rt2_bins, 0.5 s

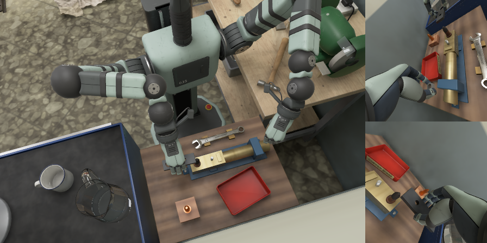R 441 -165 147, 0 -1 -100, 100 -9 0, 28, tips 13 19 104, 18 59 105, 3 59 105, -11 59 102. L 471 136 139, -1 0 -100, -65 76 0, 5, tips 13 -27 104, 13 -52 105, 6 -38 52, -8 -36 47. Base. Camera 664 -185 937, -40 9 -91, 35 93 -6

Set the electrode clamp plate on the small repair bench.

0 124 85 88 128 128 128 213 128 128 128 128 128 128 128 128 128 128 128 128 128 128 128 128 128 128 255 128 128 128 128 128 128 128 128 128 128 128 128 128 128 128
